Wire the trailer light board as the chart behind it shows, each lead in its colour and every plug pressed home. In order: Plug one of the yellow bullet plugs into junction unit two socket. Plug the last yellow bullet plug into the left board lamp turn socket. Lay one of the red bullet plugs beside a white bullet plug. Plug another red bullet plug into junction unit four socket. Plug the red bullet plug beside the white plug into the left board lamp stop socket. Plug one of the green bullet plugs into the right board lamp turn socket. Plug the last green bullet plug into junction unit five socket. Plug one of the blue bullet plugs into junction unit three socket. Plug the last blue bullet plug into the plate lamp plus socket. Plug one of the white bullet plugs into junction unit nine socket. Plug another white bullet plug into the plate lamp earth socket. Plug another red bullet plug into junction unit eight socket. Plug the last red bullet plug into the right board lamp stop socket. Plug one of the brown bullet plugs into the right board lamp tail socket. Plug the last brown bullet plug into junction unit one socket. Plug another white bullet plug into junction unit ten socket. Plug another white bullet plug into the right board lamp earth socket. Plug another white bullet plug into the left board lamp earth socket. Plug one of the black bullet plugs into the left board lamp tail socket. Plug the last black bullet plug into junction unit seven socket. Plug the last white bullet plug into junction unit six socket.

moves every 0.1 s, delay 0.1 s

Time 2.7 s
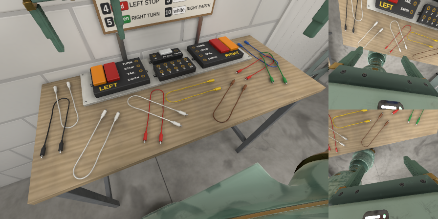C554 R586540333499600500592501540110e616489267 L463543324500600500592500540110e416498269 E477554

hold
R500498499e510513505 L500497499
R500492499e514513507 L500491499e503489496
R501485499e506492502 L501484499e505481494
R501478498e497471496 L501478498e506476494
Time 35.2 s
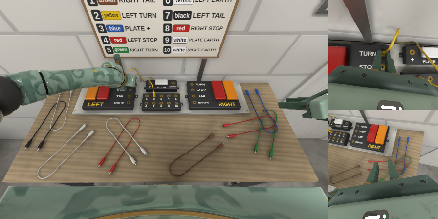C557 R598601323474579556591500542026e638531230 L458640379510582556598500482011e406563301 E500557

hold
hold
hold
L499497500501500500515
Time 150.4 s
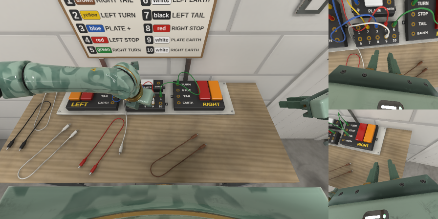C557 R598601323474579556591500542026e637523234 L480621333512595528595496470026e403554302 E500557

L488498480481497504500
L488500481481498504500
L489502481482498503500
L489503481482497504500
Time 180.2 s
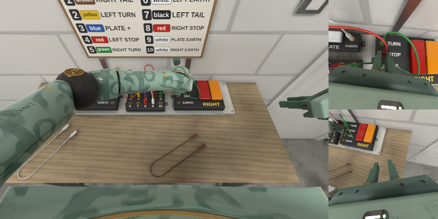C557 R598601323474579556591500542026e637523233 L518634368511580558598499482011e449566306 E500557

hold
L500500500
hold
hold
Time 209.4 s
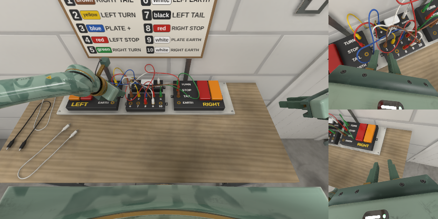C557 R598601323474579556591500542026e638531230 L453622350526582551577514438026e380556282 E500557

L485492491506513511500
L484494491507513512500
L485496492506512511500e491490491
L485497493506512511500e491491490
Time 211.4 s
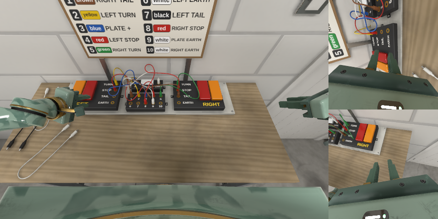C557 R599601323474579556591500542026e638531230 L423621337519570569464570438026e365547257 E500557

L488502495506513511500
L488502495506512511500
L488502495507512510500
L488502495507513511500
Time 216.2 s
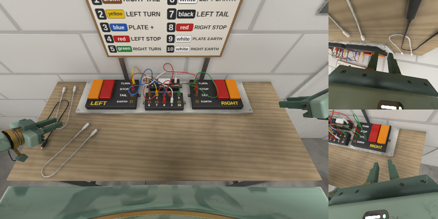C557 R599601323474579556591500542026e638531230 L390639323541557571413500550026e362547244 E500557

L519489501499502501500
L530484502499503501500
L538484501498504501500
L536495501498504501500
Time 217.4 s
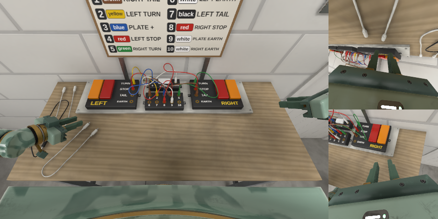C557 R598601323474579556591500542026e638531230 L411639324545561566417500556026e363550247 E500557

hold
L503510500502500499500
L505520500503500498500
L504523500503500498500
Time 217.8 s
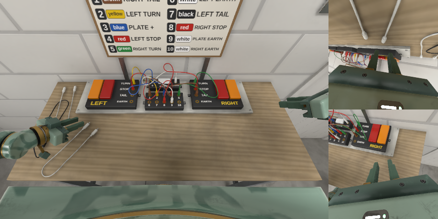C557 R598601323474579556591500542026e638531230 L412642324545559567417500556026e363551248 E500557

L502521500
L501515500
L500510500
L500505500
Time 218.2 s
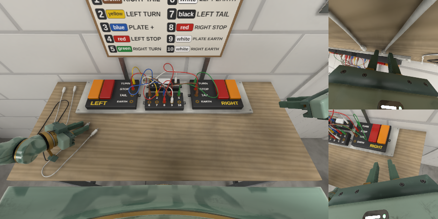C557 R598601323474579556591500542026e638531230 L413651324546557568417500556026e366559252 E500557

hold
hold
L500503500
L500504500
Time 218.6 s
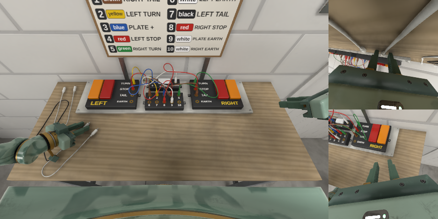C557 R598601323474579556591500542026e638531230 L413651324546557568417500556026e366559252 E500557

hold
hold
L500503500499500500474
L500502500
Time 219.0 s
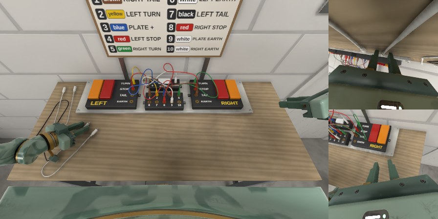C557 R598601323474579556591500542026e638531230 L413651325547556568417500556025e366559253 E500557

L497501502
hold
hold
hold
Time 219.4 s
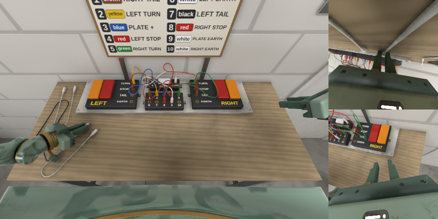C557 R598601323474579556591500542026e638531230 L413651324547557568417500556010e366559252 E500557

hold
hold
L499486501500500501500
L500470500500501502500
L501457499500505506500
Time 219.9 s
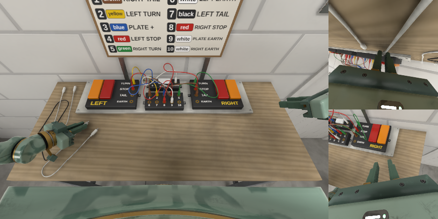C558 R599601323474579556591500542026e638531230 L413647324546557568417500556010e366557251 E500557

L501453498501508509500
L503465499501507508500
L505480500500505505500
L507488500500504503500
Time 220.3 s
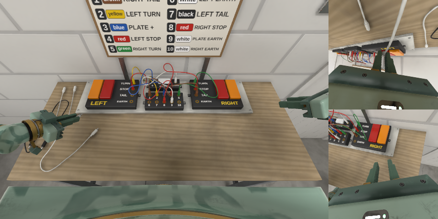C557 R598601323474579556591500542026e638531230 L413630324546562563424490565010e362545243 E500557

L506489500500504503500
L504489501500503504500e500497496
L503489501501502504500
L503489501501502504500
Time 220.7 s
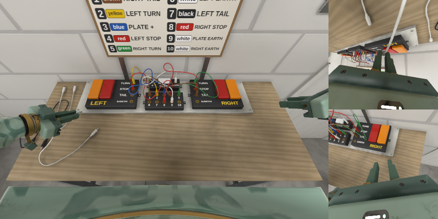C557 R598600323474579556591500542026e638530230 L415624324546564561429486569010e361543241 E500557

L504489500500502504500
L512486501500504506500
L523480504500509511500
L531481507500512514500
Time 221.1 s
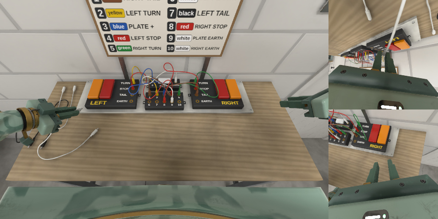C557 R599600323474579556591500542026e638530230 L419619325544568559434480572010e361542241 E500557

L534488507501512514500e505517518
L534494507501512514500e507525521
L533498507500512514500
L532498508501511514500
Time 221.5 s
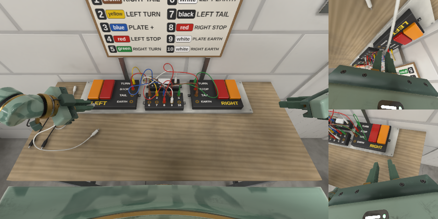C557 R598601323474579556591500542026e638531230 L435615329538577551458466584010e364552252 E500557

L532499507501511514500
L532499507500512514500
L531499507500512514500
L530500506500512514500
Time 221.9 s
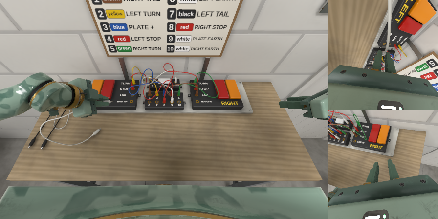C557 R599601323474579556591500542026e638531230 L449614332529584545482458589010e373561268 E500557

L529499506500512514500
L530499507500512514500
L530499507500511514500
L530498507501512514500
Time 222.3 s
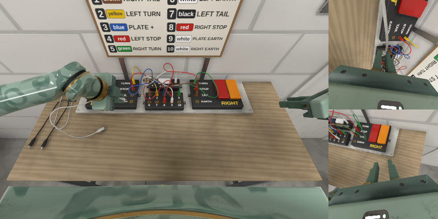C557 R599601323474579556591500542026e638531230 L463614335518589541508457590010e385563285 E500557

L530498507501512514500e535487537
L530498507500512514500e537478537
L531498507500512514500e541472536
L531498507501512514500e543470531
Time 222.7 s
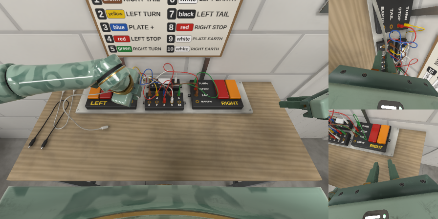C557 R598601323474579556591500542026e638531230 L476613339506592540534461585010e402554301 E500557

L531497508501512514500e548468527
L532497508500512514500e552467523
L533497508500512514500
L534496509500512514500
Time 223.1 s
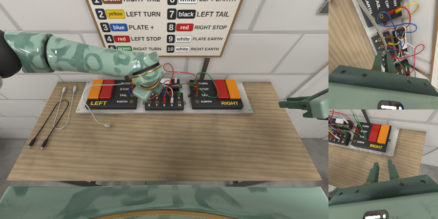C557 R598601323474579556591500542026e638531230 L488613342494591541554469578010e419544310 E500557

L536496509501512513500
L537499509501512513500
L539502510501513514500
L539510511501512513500
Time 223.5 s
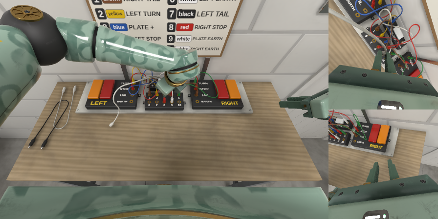C557 R599601323474579556591500542026e638531230 L506612347481588544575485564010e449538312 E500557

L537523510501512513500
L527534508501511512500
L514541504501509509500
L504537501501505505500
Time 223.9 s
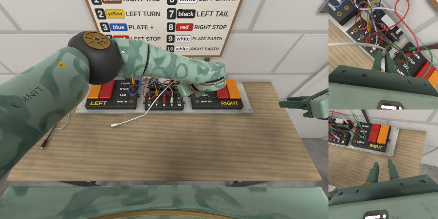C557 R598601323474579556591500542026e638531230 L518626351472583548586499551010e470549305 E500557

L499527499
L499516499
L499508499
hold
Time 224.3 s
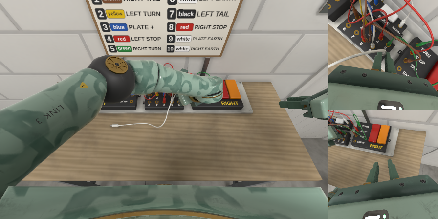C557 R598601323474579556591500542026e638531230 L519634351472583549587500550010e473555303 E500557

hold
L500500500
hold
hold
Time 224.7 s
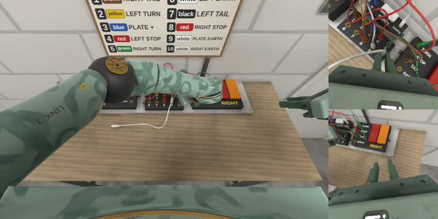C557 R598601323474579556591500542026e638531230 L519634351472583549587500550010e473555302 E500557

hold
hold
hold
hold
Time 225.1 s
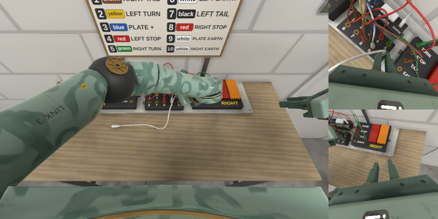C557 R598601323474579556591500542026e638531230 L519634351472583549587500550010e473555302 E500557

hold
hold
hold
hold
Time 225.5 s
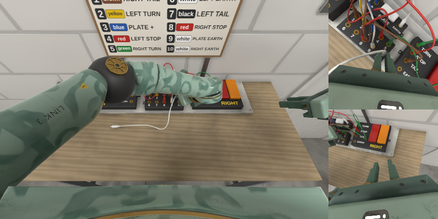C557 R598601323474579556591500542026e638531230 L519634351472583549587500550010e473555302 E500557

hold
hold
hold
hold
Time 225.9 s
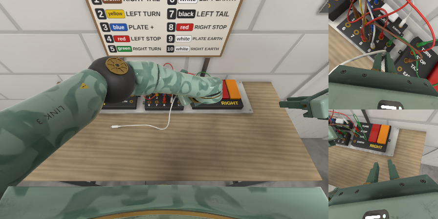C557 R598601323474579556591500542026e638531230 L519634351472583549587500550010e473555302 E500557

hold
hold
hold
hold
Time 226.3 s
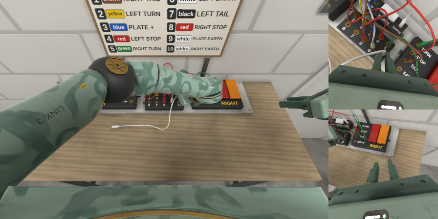C557 R598601323474579556591500542026e638531230 L519634351472583549587500550010e473555302 E500557

hold
hold
hold
hold
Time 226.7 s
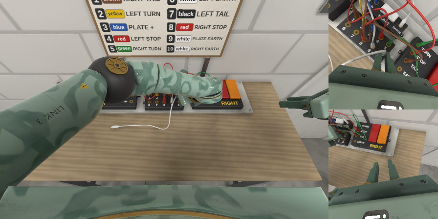C557 R598601323474579556591500542026e638531230 L519634351472583549587500550010e473555302 E500557

hold
hold
hold
hold
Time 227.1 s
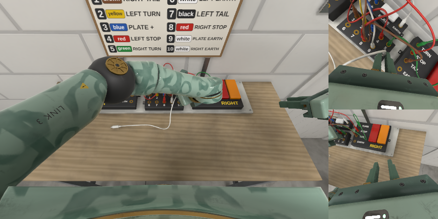C557 R598601323474579556591500542026e638531230 L519634351472583549587500550010e473555302 E500557

hold
hold
hold
hold
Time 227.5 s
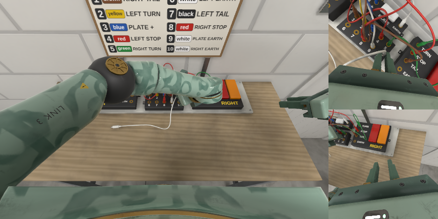C557 R598601323474579556591500542026e638531230 L519634351472583549587500550010e473555302 E500557

hold
hold
hold
hold
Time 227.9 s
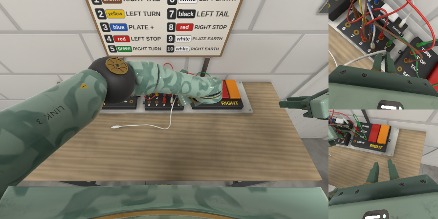C557 R598601323474579556591500542026e638531230 L519634351472583549587500550010e473555302 E500557

hold
hold
hold
hold
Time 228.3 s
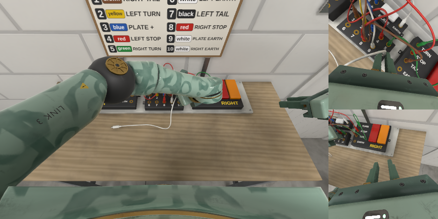C557 R598601323474579556591500542026e638531230 L519634351472583549587500550010e473555302 E500557

hold
hold
hold
hold
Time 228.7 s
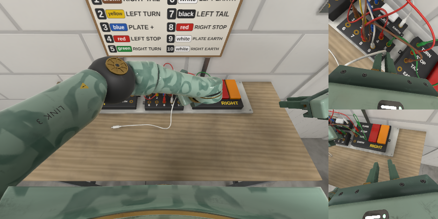C557 R598601323474579556591500542026e638531230 L519634351472583549587500550010e473555302 E500557

hold
hold
hold
L496501499
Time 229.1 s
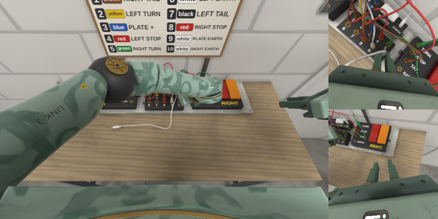C557 R598601323474579556591500542026e638531230 L519634351472583549587500550010e473555302 E500557

L494502499
L496503500
L498503500
L499505500
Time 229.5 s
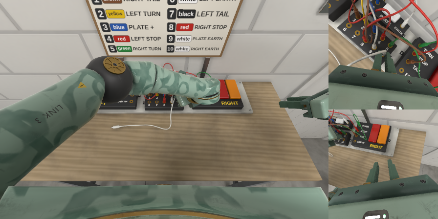C557 R599601323474579556591500542026e638531230 L517635351472583549587500550010e472555303 E500557

L500507500
L500509499
L499512499
L499515499499501500500
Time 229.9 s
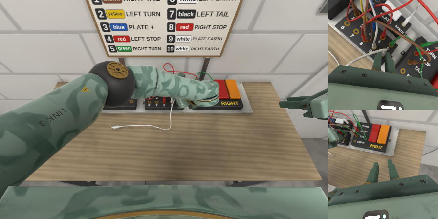C557 R598601323474579556591500542026e638531230 L517638351472582550587499550011e473558302 E500557

L499517499
L499514499
hold
hold
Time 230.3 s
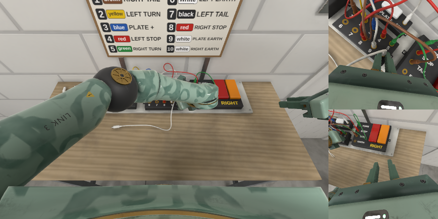C557 R599601323474579556591500542026e638531231 L517640352472581551587500549011e474559301 E500557

L499504500
L499499500
L499498500e494500502
hold
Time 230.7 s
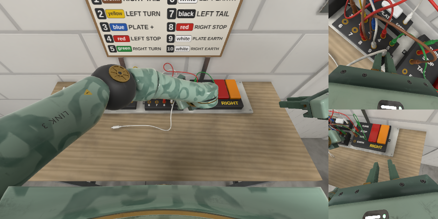C558 R598601323474579556591500542026e638531230 L517640351472583549587500549011e473558301 E500557

hold
hold
L499498500500499500515
hold
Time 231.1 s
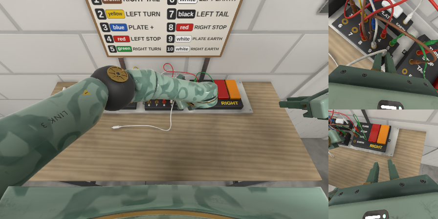C558 R598601323474579556591500542026e638531230 L517640351473583548587500550024e472559301 E500557

hold
hold
L500500499
hold
hold
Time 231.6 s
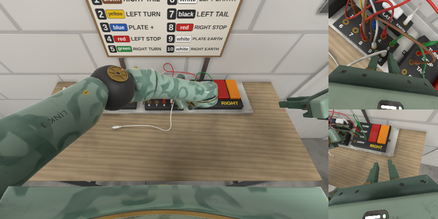C557 R598601323474579556591500542026e638531230 L517639351472583548587500550026e472559302 E500557

hold
Le498504500
Le496508499
R496500500 L500497499
R484502500498502501500 L503485493
